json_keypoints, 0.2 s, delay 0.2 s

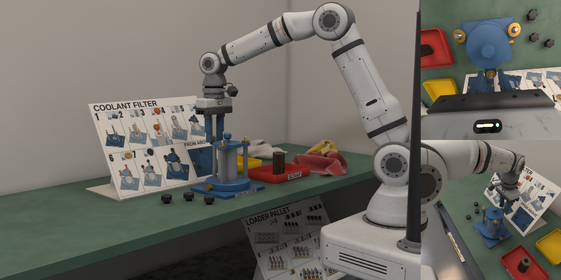R 557 185 155, 0 1 -100, 0 100 1, 32. Camera -603 1277 401, 72 -67 -16, -68 -73 -1
{"arm": {"points": [557.5, 184.6, 275.1, 556.9, 159.2, 154.9, 557.0, 211.2, 155.2]}}

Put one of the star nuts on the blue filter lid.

{"arm": {"points": [557.3, 185.5, 301.2, 556.7, 160.1, 181.1, 556.8, 212.1, 181.3]}}
